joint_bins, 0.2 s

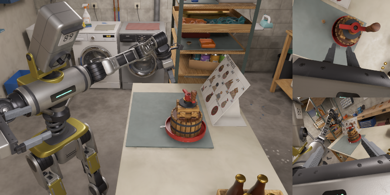R joints 32 45 21 118 -47 85 -8, 320 -213 413, 8 99 -7, 96 -9 -25, 110. L joints 117 82 -83 113 -93 115 74, 360 435 309, 22 24 -95, 74 -68 0, 30. Torso joints 479. Base. Camera 915 -430 836, -54 65 -53, 77 64 0

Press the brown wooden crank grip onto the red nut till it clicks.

130 129 127 127 128 128 129 255 194 123 70 130 141 129 127 70 126 128 128 128
